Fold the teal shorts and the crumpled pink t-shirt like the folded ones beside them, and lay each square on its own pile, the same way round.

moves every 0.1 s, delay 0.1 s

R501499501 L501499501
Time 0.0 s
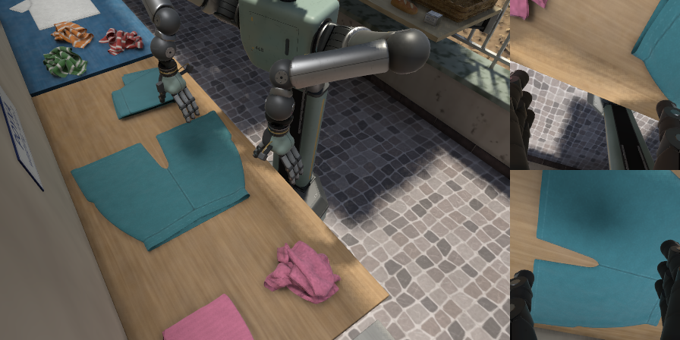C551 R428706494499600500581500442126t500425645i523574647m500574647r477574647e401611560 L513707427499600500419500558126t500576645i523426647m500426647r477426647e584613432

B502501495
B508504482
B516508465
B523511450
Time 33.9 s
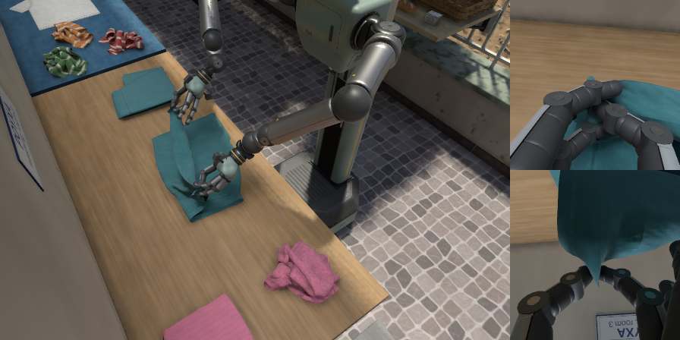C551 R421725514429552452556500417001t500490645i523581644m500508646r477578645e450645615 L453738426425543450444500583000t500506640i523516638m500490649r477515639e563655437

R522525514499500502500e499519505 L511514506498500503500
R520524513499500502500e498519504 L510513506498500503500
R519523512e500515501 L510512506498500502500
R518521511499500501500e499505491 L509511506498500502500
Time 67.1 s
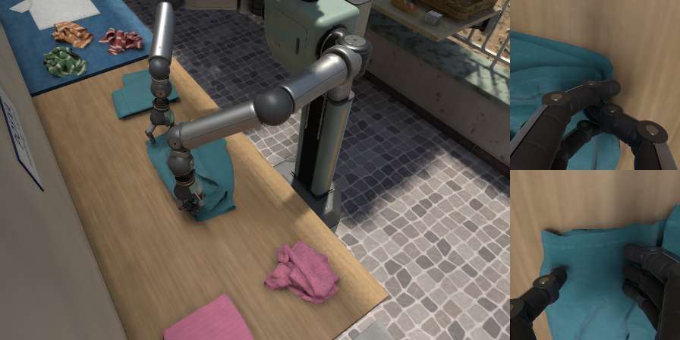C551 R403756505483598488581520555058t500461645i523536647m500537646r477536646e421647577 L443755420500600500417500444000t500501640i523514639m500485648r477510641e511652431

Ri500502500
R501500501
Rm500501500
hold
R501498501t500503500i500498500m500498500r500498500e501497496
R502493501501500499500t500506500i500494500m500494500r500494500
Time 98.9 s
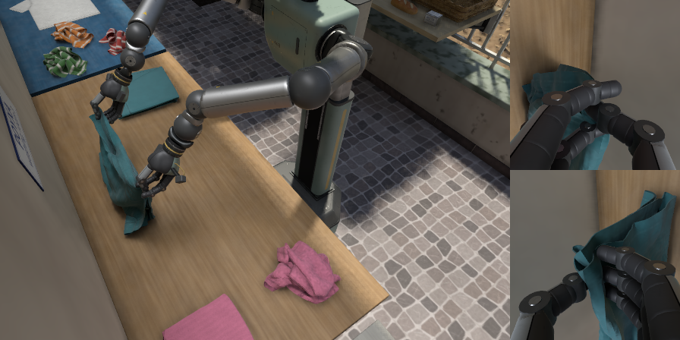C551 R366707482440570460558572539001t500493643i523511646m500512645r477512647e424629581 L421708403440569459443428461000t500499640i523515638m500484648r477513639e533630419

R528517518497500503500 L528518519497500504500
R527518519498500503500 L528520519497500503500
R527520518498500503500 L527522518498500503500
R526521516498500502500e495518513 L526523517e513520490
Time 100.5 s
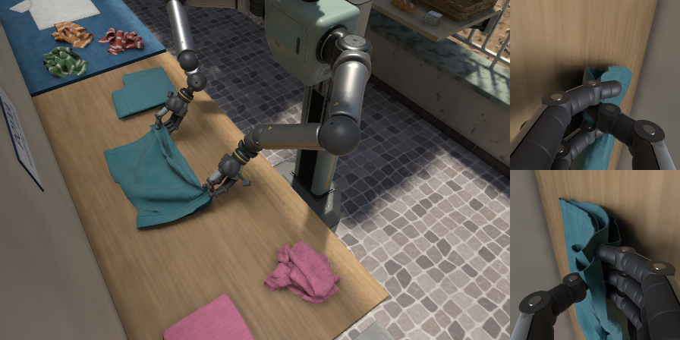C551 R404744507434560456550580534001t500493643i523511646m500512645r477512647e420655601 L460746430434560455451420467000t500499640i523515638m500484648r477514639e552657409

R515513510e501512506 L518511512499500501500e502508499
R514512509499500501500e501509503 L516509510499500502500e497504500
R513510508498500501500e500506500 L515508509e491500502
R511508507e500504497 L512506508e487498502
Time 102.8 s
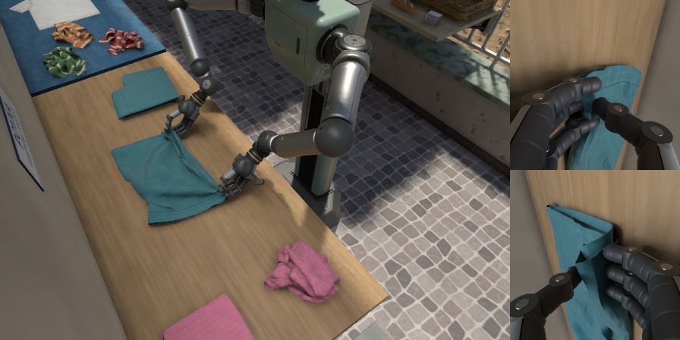C551 R411752513432558455548582531031t500474645i523521647m500523647r477521647e420661602 L469752436432557454453418468021t500517644i523484646m500478647r477484646e549660409

Rm500503499r500505500 Lt500509500i500482499m500491499r500492500
Lt500502500r500499500
Li500502500m500501500r500502500
Li500508501m500504501
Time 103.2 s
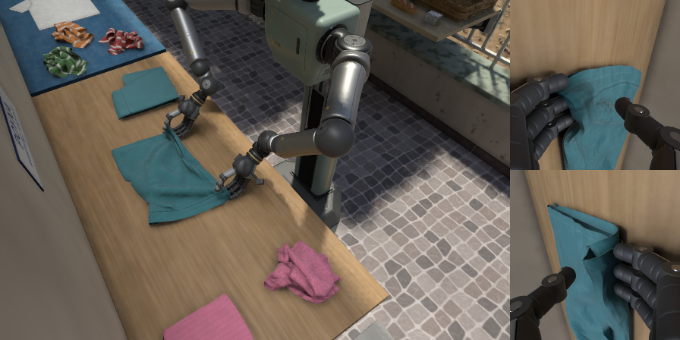C551 R411752513432558455548582531040t500470645i523528647m500528647r477528647e420661602 L469752436432557454453418468045t500530645i523463646m500467646r477471647e549660409

R502500498501499499500 L499500504502501499500
R502500496502499496500 L496501507504501497500
R498498499504500495500e507525523 L498499499504500495500i500503500
R496498501505500494500 L499498494504500493500m500501500
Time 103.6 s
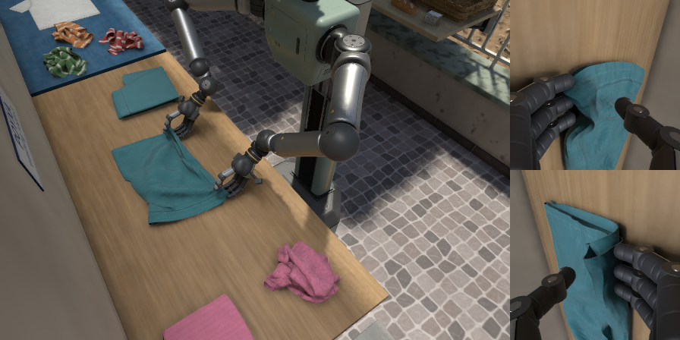C551 R412752511435561455551579534040t500470645i523528647m500528646r477528647e422667608 L468753438434561456450421465041t500530645i523471647m500471647r477472647e558668408

R496499501505500492500 L498498494504500492500
R496499499506500491500 L497499495505500491500
R495500498508500489500e498504486 L496499496507500489500
R496500498510500487500 L496500496509500486500
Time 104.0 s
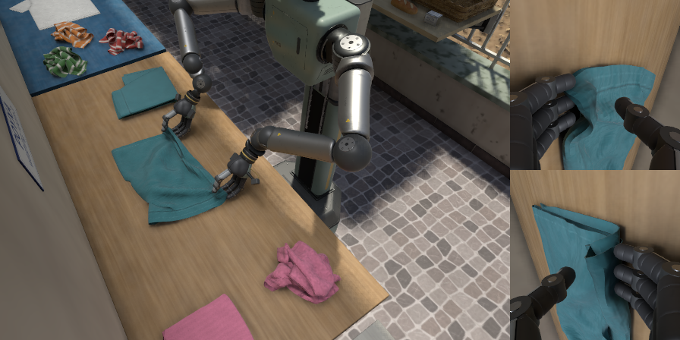C551 R410752512441570460559571539040t500470645i523528647m500528646r477528647e422671609 L467752435440570460442428461040t500530645i523472647m500472647r477472647e562674409

R497500500511500485500 L497500497509500484500
R497499499511500484500 L498500498510500483500
R498501499511500484500 L498500499510500483500
R499502500511500484500 L499501499510500483500
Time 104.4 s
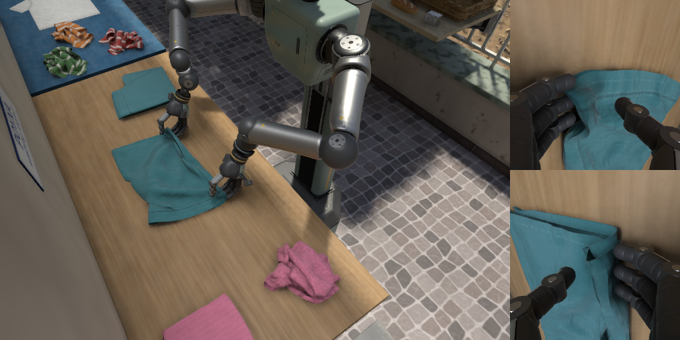C551 R408753511461588474573547549040t500470645i523528647m500528646r477528647e420668599 L466753434461588474427453450040t500530645i523472647m500472647r477472647e550670410

R500502500510500485500 L500502500510500484500e476490506
R500503500510500485500e498489474 L500503500510500485500e476487506
R500504500509500486500e498486473 L501504501509500486500e477487507
R500503500508500489500e499487475 L501503501507501488500e478488508
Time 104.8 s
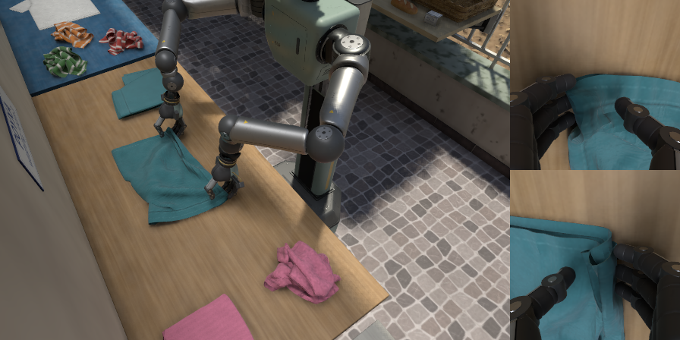C551 R409755511480597486581524554040t500470645i523528647m500528646r477528647e420666591 L466755434480597486420476445040t500530645i523472647m500472647r477472647e543667412

R501503500506500491500e500491478 L502503501506501490500e480490508
R502502501505500492500 L503502501505500493500
R506500505e500495492 L507501504e494495502
R512499507e500492500 L511500507501500499500e499492499
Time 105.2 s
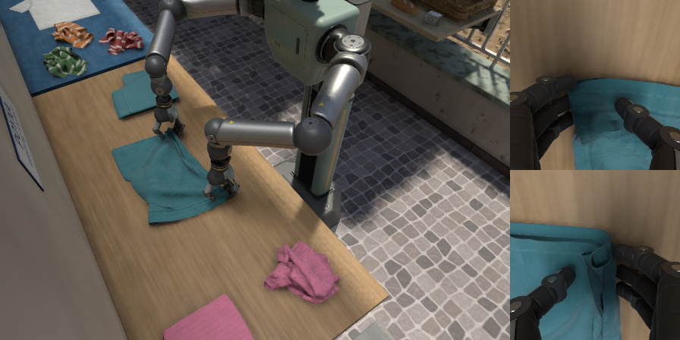C551 R409756511495600496583506555040t500470645i523528647m500528646r477528647e420661583 L466756434495600496417493444040t500530645i523472647m500472647r477472647e536663414

R515499510e499491504 L515499510e503492498
R518500512 L517499511
R519500512 L518500511
R520499514 L519499512
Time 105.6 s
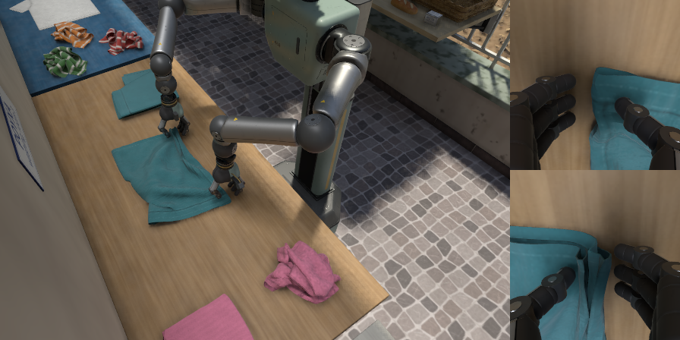C551 R415756515495600497583506555040t500470645i523528647m500528646r477528647e419658586 L472757438495600497417495444040t500530645i523472647m500472647r477472647e538659413

R522497515 L521495513e506490497
R522494515e499500506 L522491513e507485497
R519488514e499499503 L519486509e507487497
R514482513 L514482504
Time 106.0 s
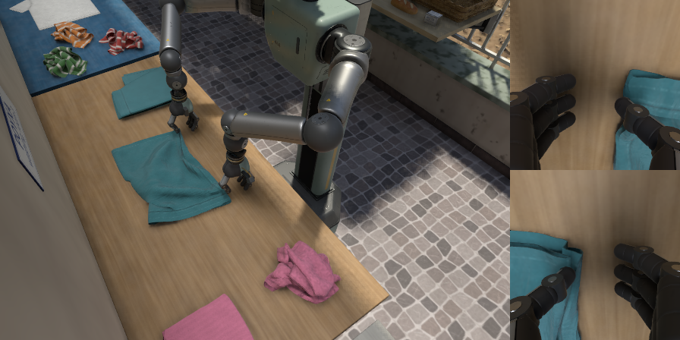C551 R423755521495600497583506555040t500470645i523528647m500528646r477528647e419658591 L480755443495600497417494444040t500530645i523472647m500472647r477472647e542656411

R507479508 L506479500e503479500
R500479504e501469500 L503479497e500478502
R497477501e502460495 L499478495e501478502
R495475499e503468496 L499478494e500479503
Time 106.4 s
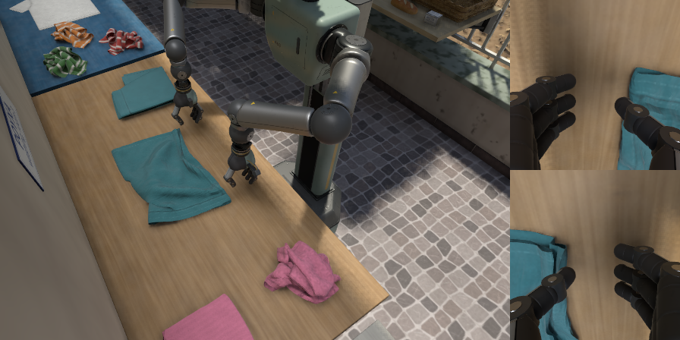C551 R427747525496600497583506555040t500470645i523528647m500528646r477528647e419651595 L484747444495600497417494444040t500530645i523472647m500472647r477472647e545648411

R495477498e503476497 L498478494e501481503
R493478498e503482498 L496479494e499481504
R492481498e502487498 L495481494e497481506
R493483498e503486496 L495484495
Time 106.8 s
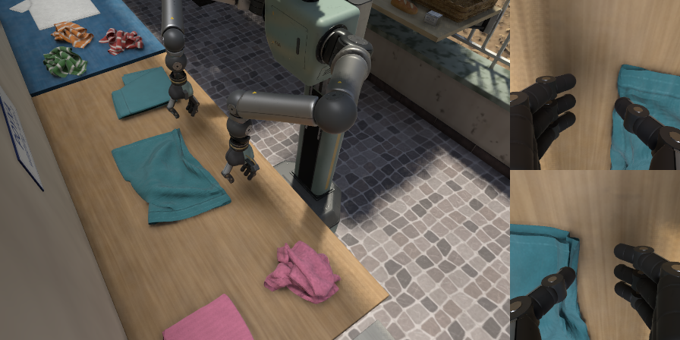C551 R424738524495600497583505555040t500470645i523528647m500528646r477528647e421639595 L483738441495600497417495444040t500530645i523472647m500472647r477472647e546639412

R496491499 L498491497
hold
hold
hold
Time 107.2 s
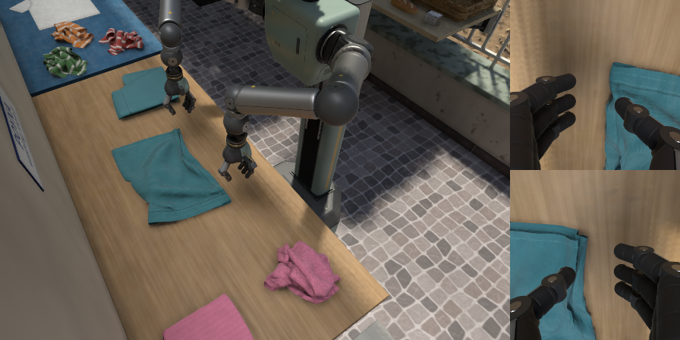C551 R422733523496600497583505555040t500470645i523528647m500528646r477528647e422636594 L481733439495600497417495444040t500530645i523472647m500472647r477472647e547636412

R501499501 B501500500
B509499501
B521497501
B532495502
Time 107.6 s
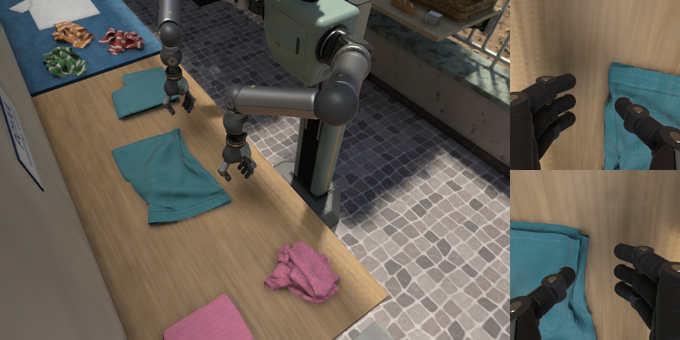C551 R419732521495600497583506556040t500470645i523528647m500528646r477528647e418636592 L479733438495600497417494444040t500530645i523472647m500472647r477472647e543636411

L496502499500500499500 B535495502
R498501500500500499500 L498501500 B532495502
B522497501
hold
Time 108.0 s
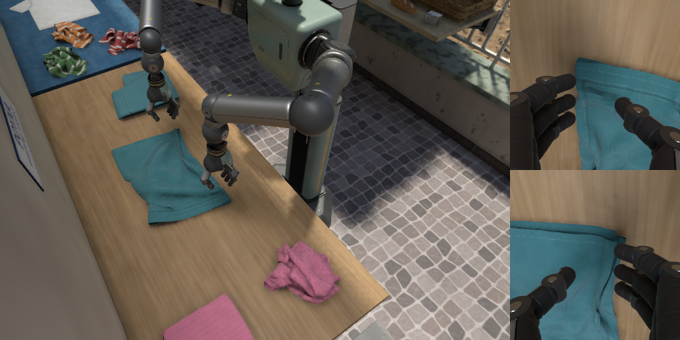C551 R405734514497600497583504556040t500470645i523528647m500528646r477528647e408636586 L465735431496600498417496444040t500530645i523472647m500472647r477472647e533636406

hold
hold
hold
hold
